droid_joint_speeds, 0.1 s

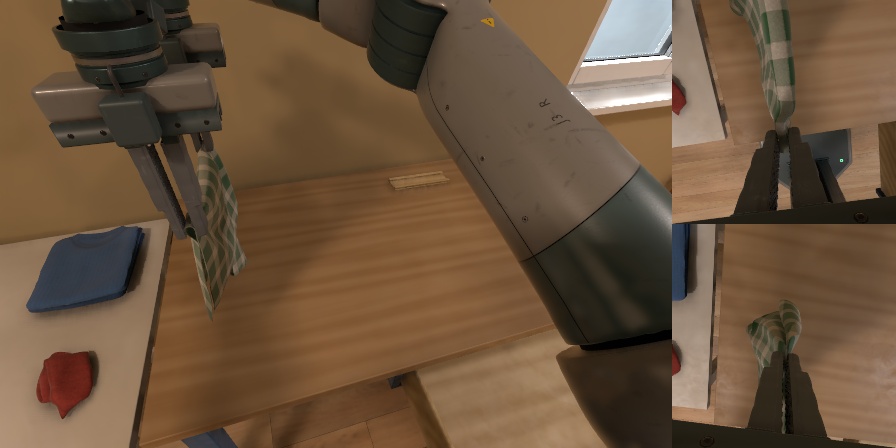R joints 113 -1 -92 58 -70 100 60, 659 77 1140, 0 -1 -100, 1 -100 1, 4. L joints 135 27 -106 116 -51 80 80, 446 79 1141, 0 0 -100, 1 -100 0, 11. Torso joints 652. Base. Head -14 41. Camera 137 -18 1384, 73 -19 -66, -25 -97 0

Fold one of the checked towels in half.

[-0.14, 0.21, -0.07, 0.34, -0.09, -0.17, 0.09, 0.96, -0.14, -0.18, -0.14, 0.04, -0.18, -0.27, 0.12, 0.98, 0.003, 0.000, 0.000, 0.00, 0.00, 0.00]
